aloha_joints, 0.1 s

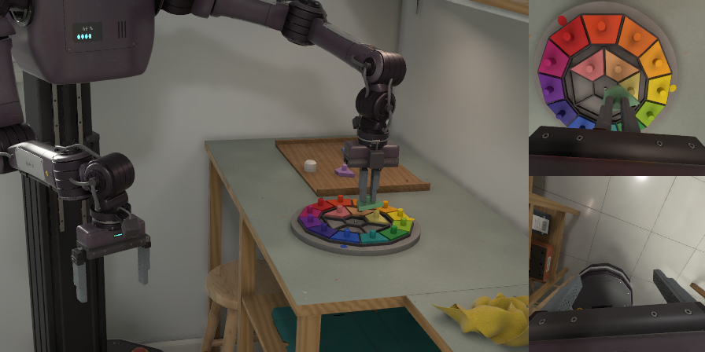R joints 7 -4 -1 92 -24 -100 25, 481 -168 810, 0 0 -100, 0 -100 0, 110. L joints 61 60 -71 68 -79 -11 66, 501 446 860, -1 0 -100, 49 87 -1, 12. Torso joints 776. Base. Camera 1632 -748 1465, -74 59 -33, 61 79 3
[1.066, 1.043, -1.232, 1.194, -1.383, -0.188, 1.153, 0.11, 0.119, -0.070, -0.013, 1.611, -0.414, -1.743, 0.430, 1.00, 0.776, 0.000, 0.000, 0.000]

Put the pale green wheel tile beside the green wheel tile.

[1.093, 0.926, -1.243, 1.040, -1.374, -0.207, 1.286, 0.00, 0.117, -0.068, -0.015, 1.609, -0.414, -1.739, 0.432, 1.00, 0.778, 0.000, 0.000, 0.000]
